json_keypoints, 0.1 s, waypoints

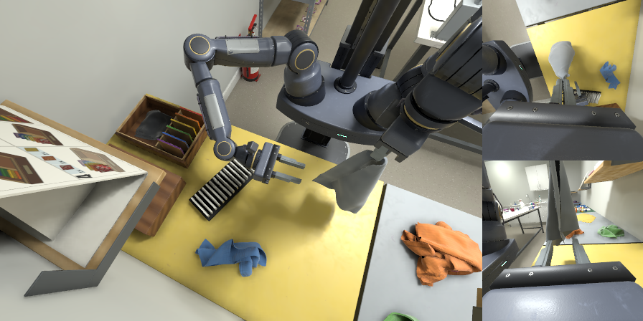R 463 -46 186, -10 99 -5, 99 10 0, 38. L 447 76 390, 1 0 -100, 95 -30 1, 2. Base. Camera 740 -70 801, -36 -21 -91, -43 90 -4
{"right": {"points": [475.6, -165.1, 192.2, 434.2, -48.9, 186.3, 491.9, -42.8, 186.2]}, "left": {"points": [446.0, 76.5, 509.7, 457.3, 72.9, 389.8, 436.3, 79.6, 389.7]}, "base": [0.0, 0.0, 0.000]}

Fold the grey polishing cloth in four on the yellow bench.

{"right": {"points": [476.6, -145.2, 184.7, 439.4, -28.9, 179.1, 486.0, -23.4, 179.0]}, "left": {"points": [446.1, 75.4, 509.5, 458.4, 72.2, 389.6, 436.1, 79.6, 389.4]}, "base": [0.1, 0.8, -0.001]}
